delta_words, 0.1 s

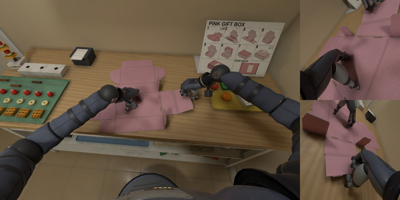R 194 571 432, 5 100 -2, -90 5 43, 7, tips 13 17 108, 20 35 72, 6 43 74, -10 40 66, -22 39 60. L -91 587 402, 0 100 2, -50 2 -86, 96, tips 13 10 123, 21 -100 126, 4 -105 124, -13 -102 122, -28 -101 104. Base. Head -8 54. Camera 601, 0 81 59, 100 0 0

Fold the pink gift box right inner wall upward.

R left 23 up 19 tipaway 0 close 2t503502498i500500500m500500500r500500500l500500500 L left 4 down 17 near 3 tipnear 2 tipleft 1 close 13t501497501i500500500m500504502l500500500 B500500500
